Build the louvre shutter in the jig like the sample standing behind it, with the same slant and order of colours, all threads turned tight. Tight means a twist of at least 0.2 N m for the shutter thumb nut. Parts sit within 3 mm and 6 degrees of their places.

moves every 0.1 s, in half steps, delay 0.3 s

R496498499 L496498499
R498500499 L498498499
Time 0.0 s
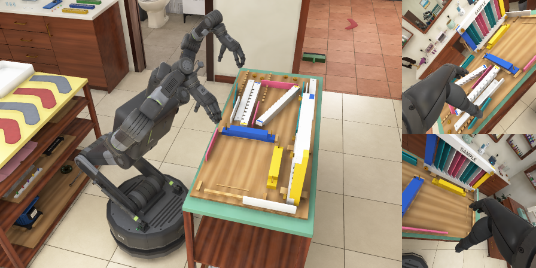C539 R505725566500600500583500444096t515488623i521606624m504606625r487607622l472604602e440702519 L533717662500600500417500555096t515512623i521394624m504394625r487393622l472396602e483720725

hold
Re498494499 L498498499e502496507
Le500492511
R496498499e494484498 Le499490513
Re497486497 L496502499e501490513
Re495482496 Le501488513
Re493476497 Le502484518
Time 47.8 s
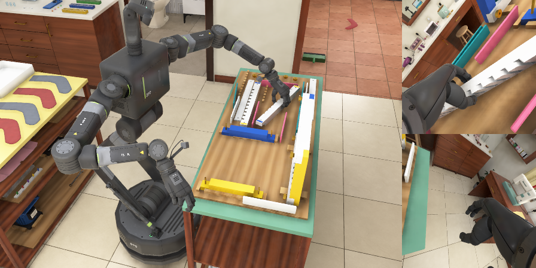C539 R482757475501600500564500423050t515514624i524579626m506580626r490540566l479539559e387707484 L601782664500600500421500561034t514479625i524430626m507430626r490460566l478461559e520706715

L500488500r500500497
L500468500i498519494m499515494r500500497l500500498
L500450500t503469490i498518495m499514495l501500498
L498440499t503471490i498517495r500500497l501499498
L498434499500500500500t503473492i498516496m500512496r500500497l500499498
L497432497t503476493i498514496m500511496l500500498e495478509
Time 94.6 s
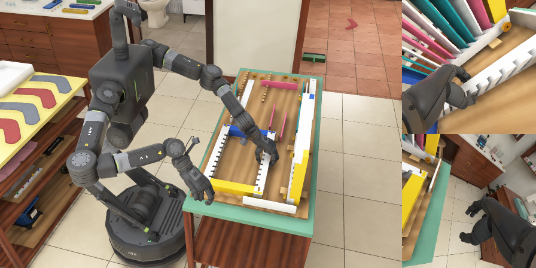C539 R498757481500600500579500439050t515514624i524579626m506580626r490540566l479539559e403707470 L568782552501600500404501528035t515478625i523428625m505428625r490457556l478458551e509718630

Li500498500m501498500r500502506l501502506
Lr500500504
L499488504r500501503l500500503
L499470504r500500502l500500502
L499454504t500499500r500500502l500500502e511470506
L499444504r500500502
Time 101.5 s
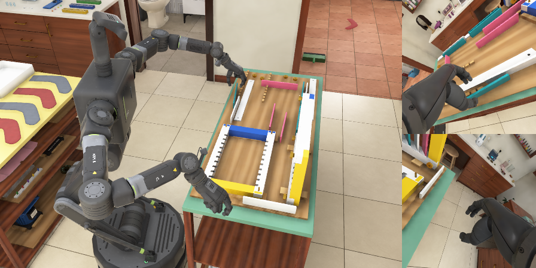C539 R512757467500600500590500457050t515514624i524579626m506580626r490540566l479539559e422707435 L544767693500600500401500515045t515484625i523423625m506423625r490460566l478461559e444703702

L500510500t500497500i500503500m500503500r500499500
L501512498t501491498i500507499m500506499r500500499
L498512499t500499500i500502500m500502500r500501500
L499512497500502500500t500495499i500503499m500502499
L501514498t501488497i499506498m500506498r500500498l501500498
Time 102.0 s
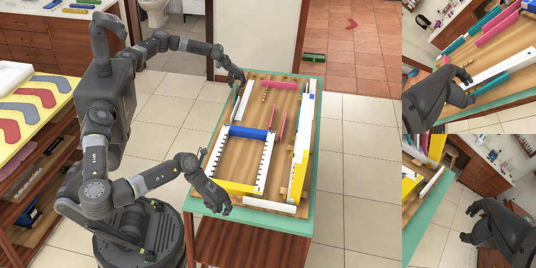C539 R512757467500600500590500457050t515514624i524579626m506580626r490540566l479539559e422707435 L544769693500600500401500515027t515474624i523432626m506432625r490459566l478460559e445704702

L501518498t500499500i500501500m500501500r500499500l501500500
L501524498t499505501i501498501r500500501
L501526498t499509502
L501528498r500500501
L498528499
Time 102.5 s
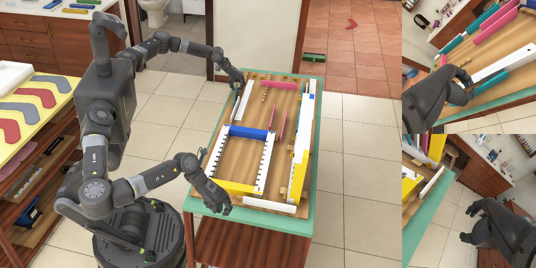C539 R512757467500600500590500457050t515514624i524579626m506580626r490540566l479539559e422707435 L544774692500600500401500516013t516465623i523437624m506437624r490460565l479460558e445706701

L498518499
hold
hold
hold
hold
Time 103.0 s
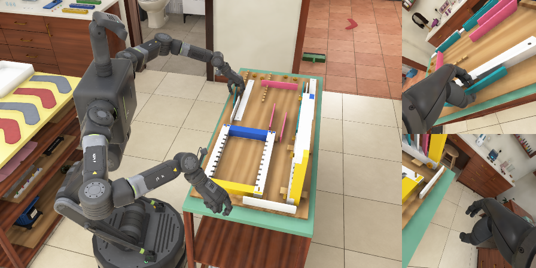C539 R512757467500600500590500457050t515514624i524579626m506580626r490540566l479539559e422707435 L544780692500600500401500516022t515472624i524435625m506435625r490460566l479461559e447708700

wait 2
Lt500495500i500505500m500504500
hold
Lt500495500i500505500m500504500
Lt500496500i500505500m500504500
Lt500496500i500505500m500504500
Lt500496500i499505500m500504500
Lt500496500i499506500m500504500
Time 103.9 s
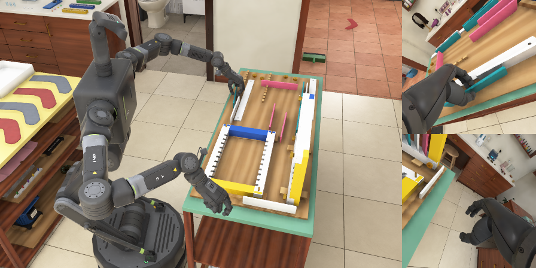C539 R512757467500600500590500457050t515514624i524579626m506580626r490540566l479539559e422707435 L544780692500600500401500516013t515467624i524440625m506439625r490460566l479461559e447708700

Lt500496500i500506500m500504500
Lt500501500i500500499m500505500
Lt500498499i500501499m499500500
Lt501491497i499506498m500501499r500500499
Lt501484495i498508498m500503498r500500497l500500498
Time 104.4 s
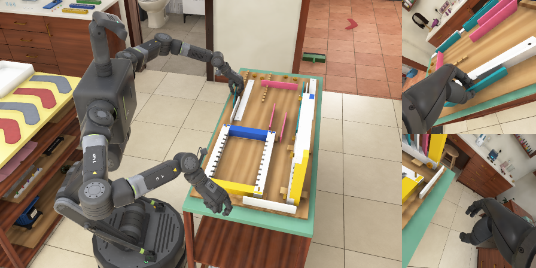C539 R512757467500600500590500457050t515514624i524579626m506580626r490540566l479539559e422707435 L544780692500600500401500516004t515464625i524446627m507445625r490460566l479461559e447708700

Lt502482494i497511497m500507497
Li497510496m499507496r500500497l500500497
L500488500r500500497
L500470500i498510496r500500497l501499498
L500450500500500500500r500500497l501499498
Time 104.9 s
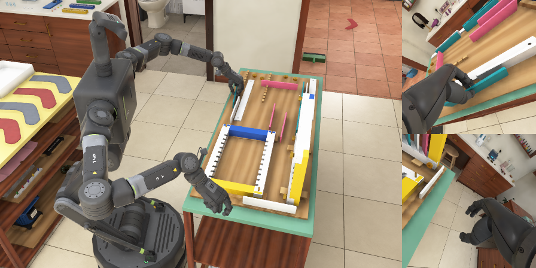C539 R512757467500600500590500457050t515514624i524579626m506580626r490540566l479539559e422707435 L544780692500600500401500516002t515463624i524446626m507445625r490460564l479460557e447708700

L498440499
L499436497r500500497l500500498
L500434496499502502500
L500440478500510504500r500499498l500500498
L501454451503522510500
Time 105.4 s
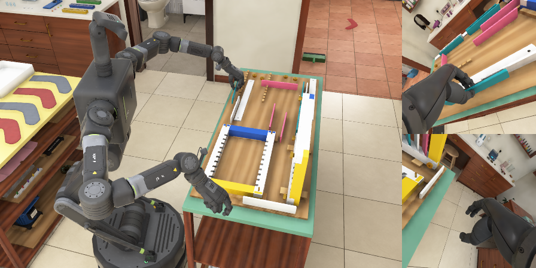C539 R512757467500600500590500457050t515514624i524579626m506580626r490540566l479539559e422707435 L544771692500600500401500516002t515463624i524446626m506445625r491460560l479459554e445706701

L504468427503530514500e536488484
L505476414504536517500r499499499l500499499
L504482412506536517500
L504486410506538517500
L504486412506538517500r500499499
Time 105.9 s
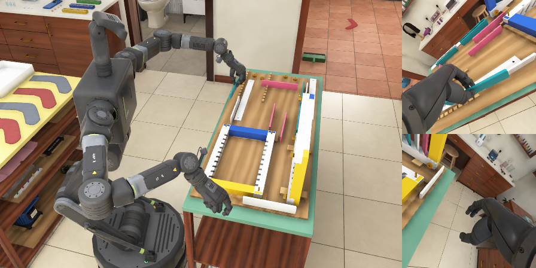C539 R511757467500600500590500457050t515514624i524579626m506580626r490540566l479539559e422707435 L545759682493600502405493531002t515463624i524447626m506445625r491459557l479459552e448703700

L504486412507538515500
L502488411510536514500e557490457
L502490411510536514500e556490453
L502490411512536513500e558490447
L502494411512538513500e559492441
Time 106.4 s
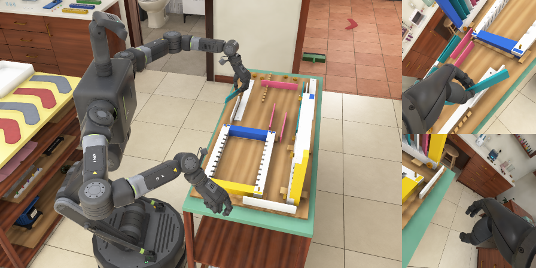C539 R512757467500600500590500457050t515514624i524579626m506580626r490540566l479539559e422707435 L545756660481597512422478559002t515463624i524447626m506445625r490458556l478458551e461702692

L500496410513538511500
L499498412513536511500
L499500412514536509500
L499502412514536509500
L499504412514538508500
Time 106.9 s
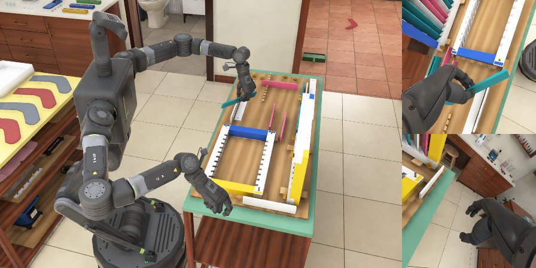C539 R512757467500600500590500457050t515514624i524579626m506580626r490540566l479539559e422707435 L546755638477593529448463577002t515463624i524447626m506445625r490458556l478458551e476699679

L500506410517538506500e541492415
L498510409518538505500e538492412
L497512411518536505500
L497512411516536504500
L497512413516538502500
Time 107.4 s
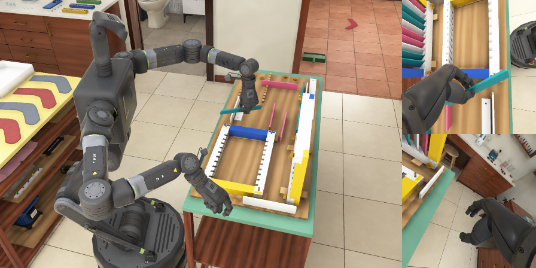C539 R512757467500600500590500457050t515514624i524579626m506580626r490540566l479539559e422707435 L546756617483586548477449583002t515463624i524447626m506445625r490458556l478458551e487699660

L497514413516538502500
L496516415517538500500
L495520417517536500500
L495526423516532497500
L496532443511524498500
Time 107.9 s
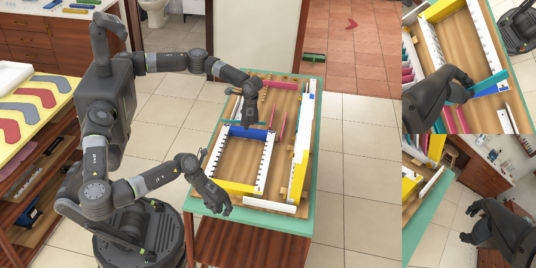C539 R512757467500600500590500457050t515514624i524579626m506580626r490540566l479539559e422707435 L547759595498578563505437578002t515463624i524447626m506445625r490458556l478458551e494699636

L498536471505514498500e494514453
L500530496
L499516504
Lt503484494i497511496m500507497r500499499
hold
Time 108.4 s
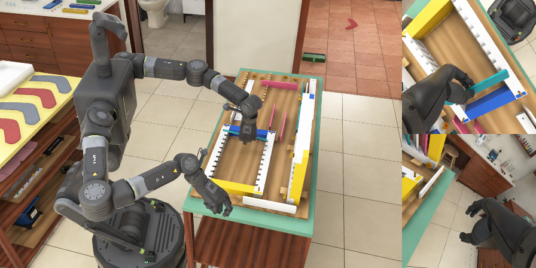C539 R512757467500600500590500457050t515514624i524579626m506580626r490540566l479539559e422707435 L547767581513571570520429568002t515463624i524447626m506445625r490458556l478458551e493703615

hold
hold
hold
hold
hold
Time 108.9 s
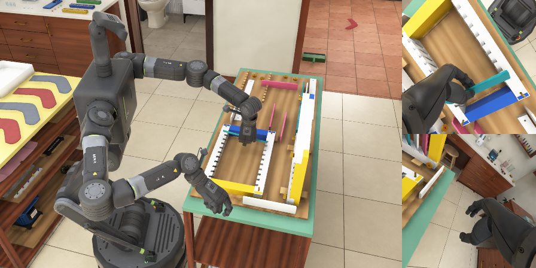C539 R512757467500600500590500457050t515514624i524579626m506580626r490540566l479539559e422707435 L547768581513571569519430568002t515463624i524447626m507445625r490457556l478458551e493704615

hold
L496496505
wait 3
L499502504499496497500
L500504504495490496500
L500508506494488493500
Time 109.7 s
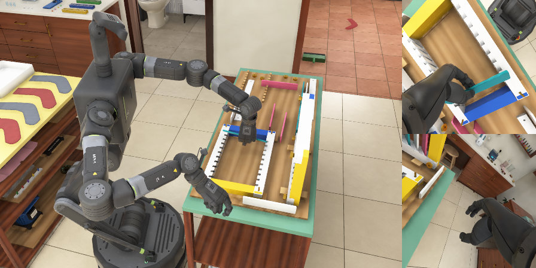C539 R512757467500600500590500457050t515514624i524579626m506580626r490540566l479539559e422707435 L547768582513571569519430568002t515463624i524447626m507445625r490457556l478458551e493704616

L500508506494488493500
L500512511495492496500
L503512514497496497500
L504512512t504484494
L505508510
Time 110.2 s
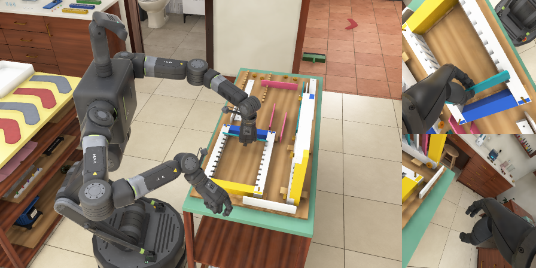C539 R512757467500600500590500457050t515514624i524579626m506580626r490540566l479539559e422707435 L547770582510573568511432572002t515463624i524447626m507445625r490457556l478458551e494704619

L503504508499502497500
L502504507
L499504508499504497500
L498506510499504497500
L499508515500504496500
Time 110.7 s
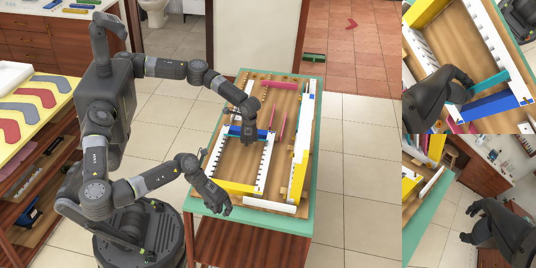C539 R512757467500600500590500457050t515514624i524579626m506580626r490540566l479539559e422707435 L548773584511573567510432573002t515463624i524447626m507445625r490457556l478458551e494706621

L501514520
L503520527499502497500
L503524527
L502524529499502497500
L502520524
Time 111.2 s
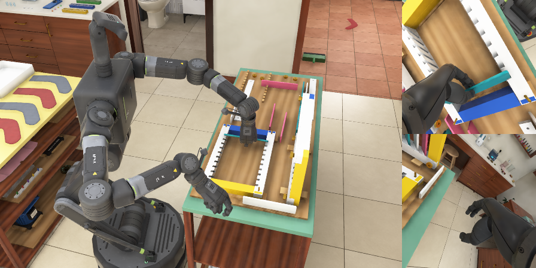C539 R512757467500600500590500457050t515514624i524579626m506580626r490540566l479539559e422707435 L549776588515573566510432573002t515463624i524447626m507445625r490457556l478458551e494707625

L501512515
hold
hold
hold
hold
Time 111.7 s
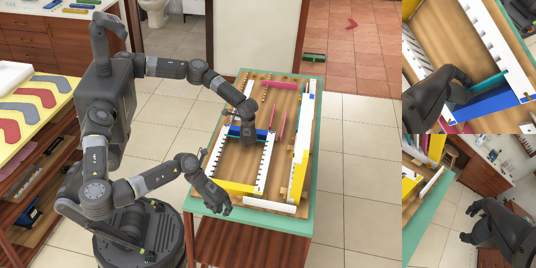C539 R512757467500600500590500457050t515514624i524579626m506580626r490540566l479539559e422707435 L550781593516574566510432573002t515463624i524447626m507445625r490457556l478458551e493710629

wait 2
Lt502492498i498505498m499504498
Lt500501500i500501500m500501500
Li500499500m500499500
Lt500501500i500498500m500498500
Lt500501500i500497500m500497500
Lt500502500i500497500m500497500
Lt500505500i500491500m500495500r500501504l500500502
Lt500504500i500493499r500501503l500501503
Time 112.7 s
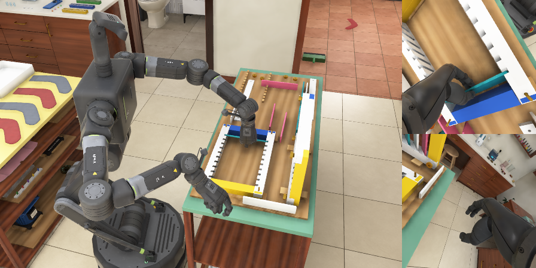C539 R512757467500600500590500457050t515514624i524579626m506580626r490540566l479539559e422707435 L550781592516574566510432573005t515465625i524446626m507444625r490457556l478458551e493710629

L499498504t501501500r500502507l501502506
Li500499500r500501504
L495490496l500500503
L492478482r500500502l500500502
L490464470l500500502
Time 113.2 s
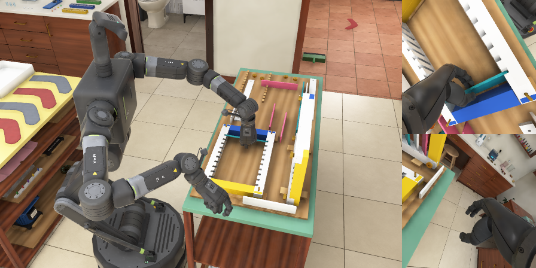C539 R512757467500600500590500457050t515514624i524579626m506580626r490540566l479539559e422707435 L550781592516574566510432573016t515470625i524437625m507438625r490459560l478460554e493710629

L489454466r500500502e503472482
L489446472r500500502e502468488
L494442483498498499500e505466491
L502446501496492500500
L514456520491478501500
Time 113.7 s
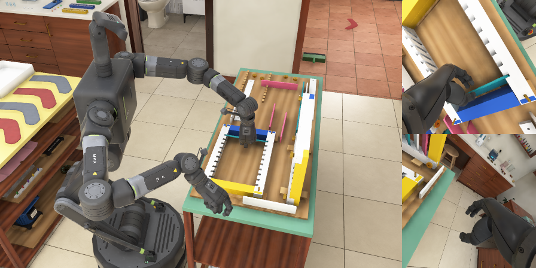C539 R512757467500600500590500457050t515514624i524579626m506580626r490540566l479539559e422707435 L549775588517574566510433573016t515469625i524437626m507438625r490459564l479460559e494707627

L520472533487468499500
L524480539485464499500
L523484541486464497500
L524486539486462497500
L526486540487462495500
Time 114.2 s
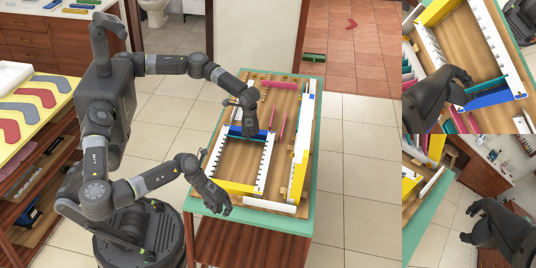C539 R512757467500600500590500457050t515514624i524579626m506580626r490540566l479539559e422707435 L550764588508577563501436577016t515468625i524437626m507438625r490459565l479460559e494701629

L524486539487464495500
L523486541488464493500
L523488541486462492500
L523490541488462491500
L521490540488464491500
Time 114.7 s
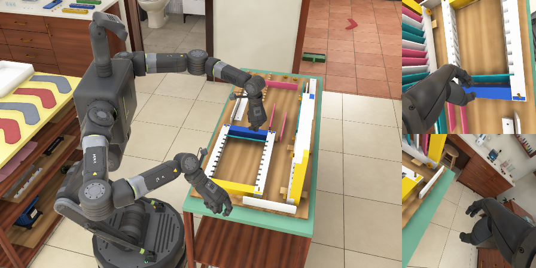C539 R512757467500600500590500457050t515514624i524579626m506580626r490540566l479539559e422707435 L556762597492584554473446580016t515468625i524437626m507438625r490459565l479460559e494701636

L521490540489464489500e493492536
L521494540489462489500
L521496540492462488500
L521498540492462488500
L519498539492464488500
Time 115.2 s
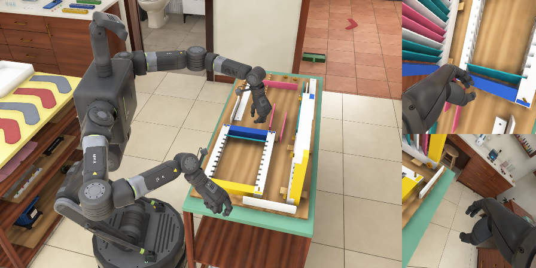C539 R512757467500600500590500457050t515514624i524579626m506580626r490540566l479539559e422707435 L561760606483590540445457572016t515468625i524437626m507438625r490459565l479460559e492700645

L521500540492464486500
L521502540492464486500
L519502539494462487500
L519504539497462486500
L520506538497462486500
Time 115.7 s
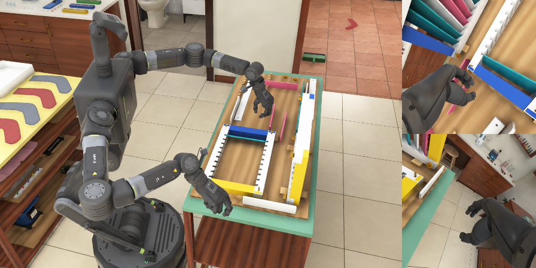C539 R512757467500600500590500457050t515514624i524579626m506580626r490540566l479539559e422707435 L567760615481594528421469553016t515468625i524437626m507438625r490459565l479460559e490700653

L519508539497462484500e494496517
L521508540497462484500
L519506539499464485500
L519510539501464485500
L520510538501464485500
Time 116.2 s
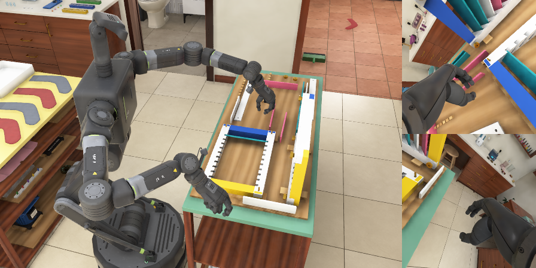C539 R512757467500600500590500457050t515514624i524579626m506580626r490540566l479539559e422707435 L573762624485597518405481525016t515468625i524437626m507438625r490459565l479460559e488701658

L521510536501462485500
L519510535503462486500
L517510534505466487500
L515508529504470489500
L511506521504478491500
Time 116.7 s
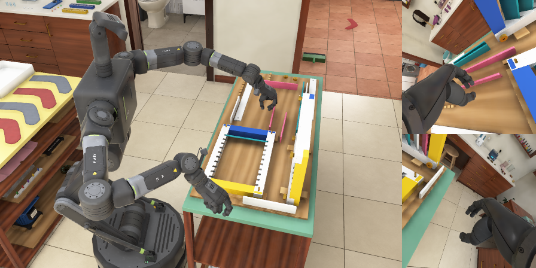C539 R512757467500600500590500457050t515514624i524579626m506580626r490540566l479539559e422707435 L579764633492599515400493493016t515468625i524437626m507438625r490459565l479460559e488702659

L506502513502486494500
hold
L499498504
hold
hold
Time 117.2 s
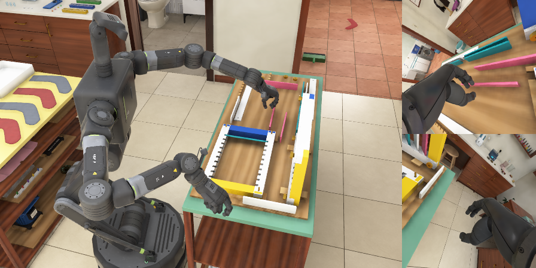C539 R512757467500600500590500457050t515514624i524579626m506580626r490540566l479539559e422707435 L582766639497599517404502471016t515468625i524437626m507438625r490459565l479460559e489704656

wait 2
B500505497
B501512493
B503522488
B504531483
B504539478
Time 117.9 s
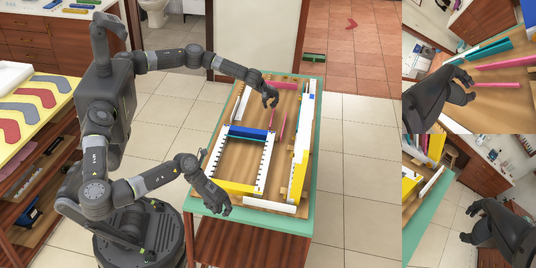C539 R511757467500600500590500457050t515514624i524579626m506580626r490540566l479539559e421707436 L583766639497598517404502471016t515468625i524437626m507438625r490459565l479460559e489704656

B505546475
B506553471
B507557468
B508562465
B509566463
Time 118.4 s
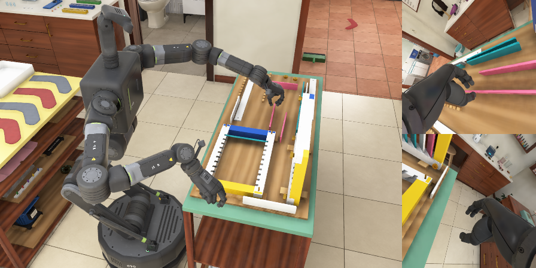C539 R507757479500600500587500450050t515514624i524579626m506580626r490540566l479539559e416707452 L591766646498599517402502478016t515468625i524437626m507438625r490459565l479460559e498704668

B509568461
B509569461
B509568462
B509567463
B509565463
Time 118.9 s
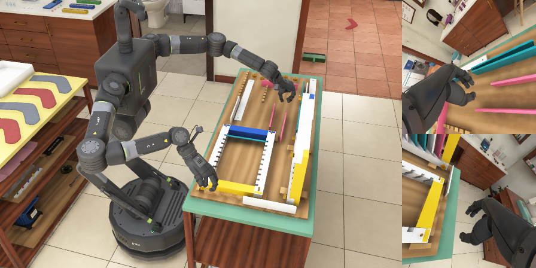C539 R501757500500600500579500439050t515514624i524579626m506580626r490540566l479539559e407707485 L607767653501599517400502492016t515468625i524437626m507438625r490459565l479460559e517704687

B508560466
B506554470
B505549473
B505543476
B505535480
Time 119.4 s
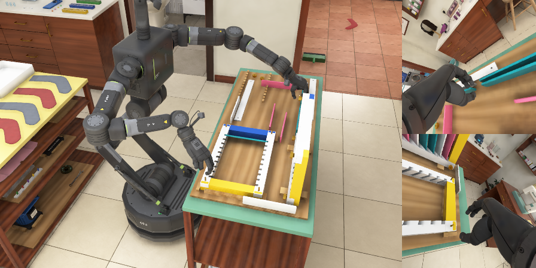C539 R499757522500600500570500429050t515514624i524579626m506580626r490540566l479539559e403707520 L625767660503599517400502505016t515468625i524437626m507438625r490459565l479460559e540704705

B503526485
B502518490
B501508495
hold
hold
